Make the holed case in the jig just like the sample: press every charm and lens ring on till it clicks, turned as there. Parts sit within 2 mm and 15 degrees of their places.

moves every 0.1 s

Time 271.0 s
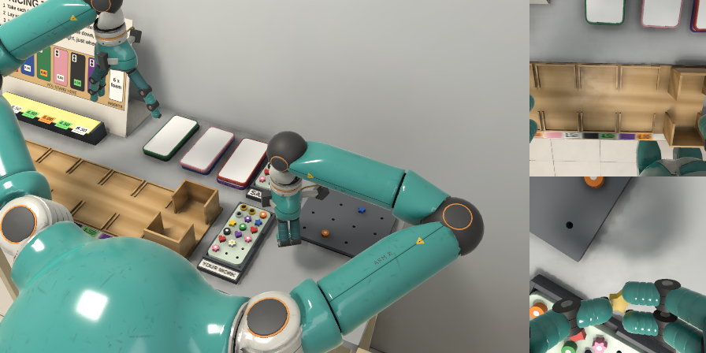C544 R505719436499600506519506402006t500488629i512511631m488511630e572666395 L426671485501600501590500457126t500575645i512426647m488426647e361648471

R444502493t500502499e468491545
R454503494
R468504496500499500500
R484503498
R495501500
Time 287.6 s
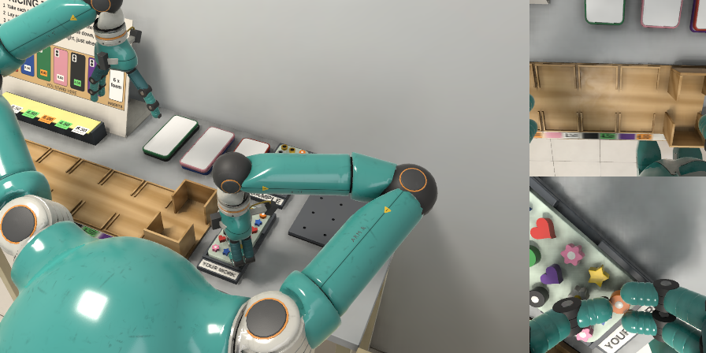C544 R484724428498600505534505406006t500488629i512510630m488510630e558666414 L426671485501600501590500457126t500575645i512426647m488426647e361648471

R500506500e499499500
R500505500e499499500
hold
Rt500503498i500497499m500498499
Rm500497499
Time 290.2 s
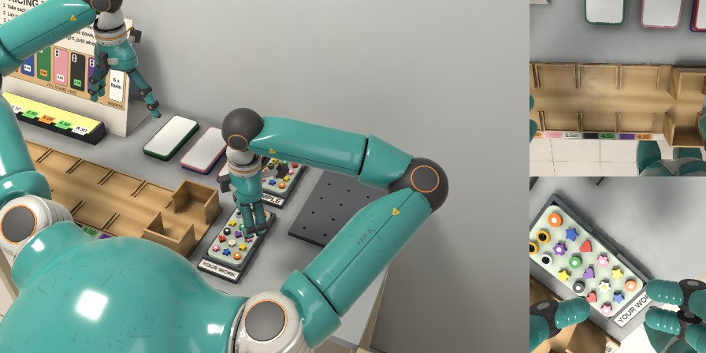C544 R490705434499600503534503406047t500468633i512532636m488532636e560658408 L426671485501600501590500457126t500575645i512426647m488426647e361648471

R514500514499500499500t500472513i500523510m500523510e505501495
R514500514499500499500t500471507i500525504m500524504
R514500514t500478502i500524501m500524501
R513500513499500500500t500486501i500517500
R511500510t500492500i500509499m500510499
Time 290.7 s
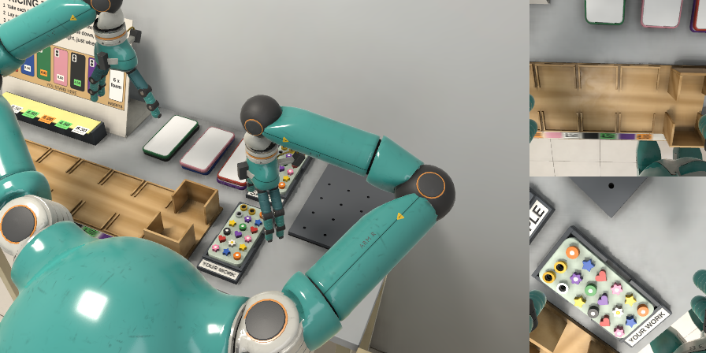C544 R498705442499600501534501406124t500430646i512570647m488571647e563659406 L426671485501600501590500457126t500575645i512426647m488426647e361648471

R508500508499500499500t500495499
R504500504i500502500m500501500
hold
hold
hold
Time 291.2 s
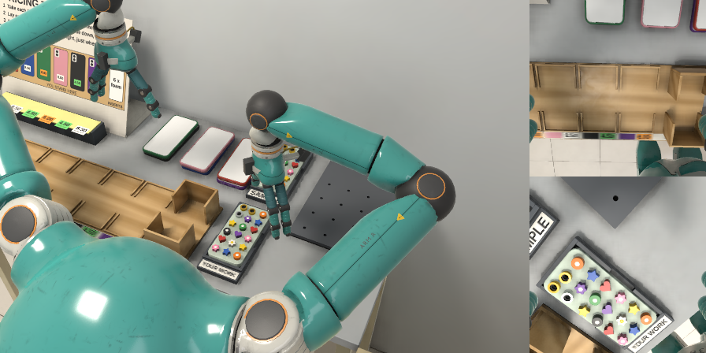C544 R500705444500600500534500406126t500425645i512574647m488574647e563660406 L426671485501600501590500457126t500575645i512426647m488426647e361648471

hold
hold
hold
hold
hold
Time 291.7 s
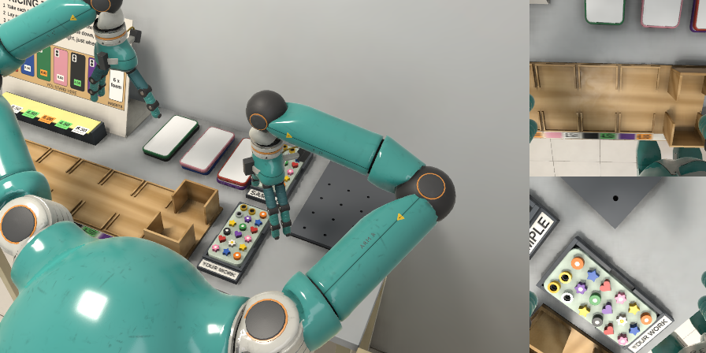C544 R500705444500600500534500406126t500425645i512574647m488574647e563660406 L426671485501600501590500457126t500575645i512426647m488426647e361648471

done
